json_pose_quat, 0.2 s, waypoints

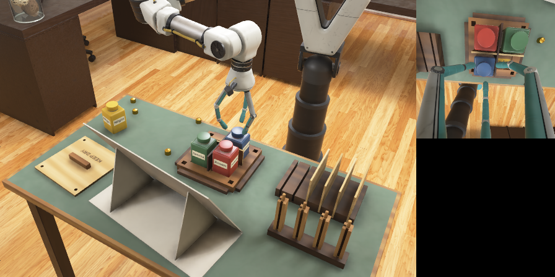R 329 -174 939, 1 -1 -100, -54 -84 0, 57, tips 0 -35 200, 30 18 200, -30 18 200. Base. Camera 1285 149 1691, -71 -32 -62, -41 91 0
{"arm": {"position": [0.329, -0.174, 0.939], "rotation": [0.001, 0.960, -0.280, 0.005], "gripper": 0.057, "thumb": [0.000, -0.035, 0.200], "index": [0.030, 0.018, 0.200], "middle": [-0.030, 0.018, 0.200]}, "base": [0.000, 0.000, 0.000]}

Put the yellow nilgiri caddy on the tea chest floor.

{"arm": {"position": [0.331, -0.222, 0.961], "rotation": [0.002, 0.960, -0.280, 0.004], "gripper": 0.059, "thumb": [0.000, -0.035, 0.199], "index": [0.031, 0.019, 0.200]}}
